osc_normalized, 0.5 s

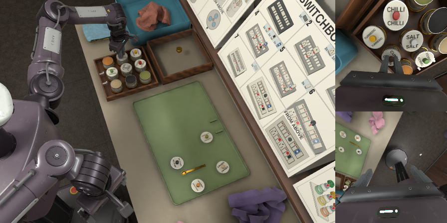R 335 -76 491, 0 0 -100, -48 -88 0, 110. L 170 722 71, 0 -1 -100, -30 -95 1, 14. Base. Camera 503 -262 1327, -5 48 -87, 99 12 1

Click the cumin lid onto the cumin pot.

[-0.003, -0.011, 0.000, 0.000, 0.000, 0.000, -1.00, -0.001, -0.007, -0.002, 0.003, -0.001, 0.000, 0.99, 0.000, 0.000, 0.000]
